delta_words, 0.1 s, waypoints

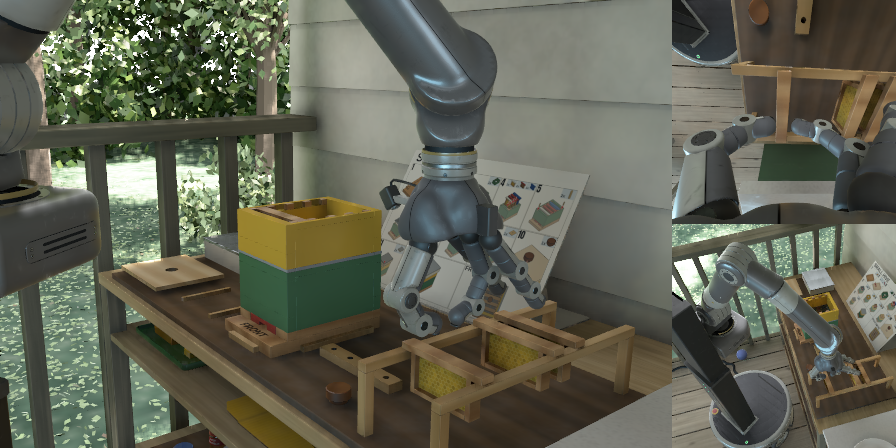R 126 293 747, 2 100 2, 80 -3 60, 18, tips 0 -22 158, 30 125 157, 0 20 160, -30 125 157. Base. Camera 445, 0 23 97, 100 0 0

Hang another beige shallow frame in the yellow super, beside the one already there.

R right 2 down 10 near 3 tipaway 0 close 1t500500500i500500500m500499500r500500500 B500500500
